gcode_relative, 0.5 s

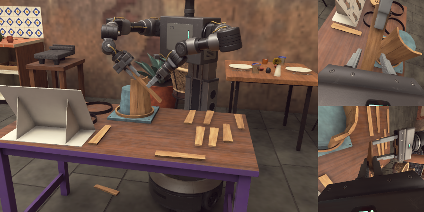R 527 67 1015, -45 54 -71, -46 54 71, 13. L 480 124 976, 45 -54 -71, -76 -65 1, 54. Base. Camera 1495 1272 1380, -65 -69 -33, -73 68 2

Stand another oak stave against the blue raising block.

T1 G91 G1 X-47.9 Y5.2 Z9.3 A-3.3 B-7.9 C6.7 S0.2
T2 G91 G1 X-28.7 Y84.3 Z-35.2 A3.1 B17.6 C18.6 S54.4
